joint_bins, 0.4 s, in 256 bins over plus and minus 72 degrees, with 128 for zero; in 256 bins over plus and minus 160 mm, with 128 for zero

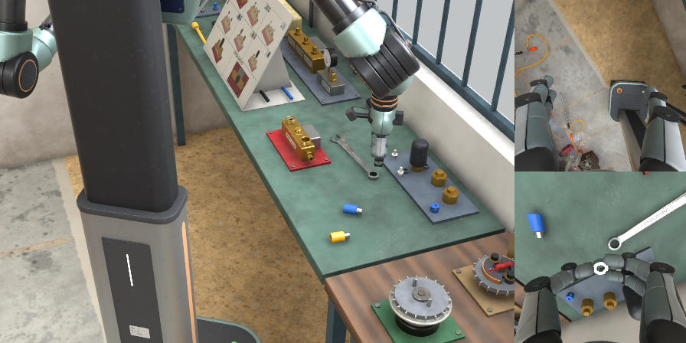R joints -31 45 97 42 -64 1, 254 -463 77, 0 -1 -100, 100 8 0, 12, tips 0 -17 129, 12 12 130, -12 13 131. L joints -25 5 129 0 -89 92, 332 269 195, 25 8 -97, -1 -100 -8, 126, tips 0 75 145, 12 -74 147, -12 -74 147. Torso joints 931. Base. Camera -1138 -524 1043, 78 20 -59, 24 -97 -1

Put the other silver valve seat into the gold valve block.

142 98 136 99 105 109 17 128 128 128 128 128 128 128 128 128 128 128 128 128 128 128 255 128 128 128 128 128 128 128 128 128 128 128 128 128
